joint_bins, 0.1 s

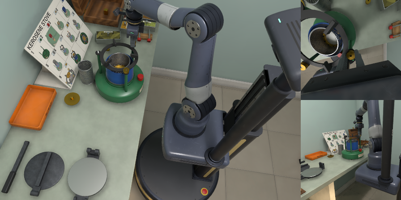R joints 40 21 82 0 77 139, 386 -272 236, 0 0 -100, 1 -100 0, 25. Torso joints 458. Base. Camera 267 554 1035, 0 -54 -84, -99 -13 9

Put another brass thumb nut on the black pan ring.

128 129 127 129 129 164 48 128 128 128 128
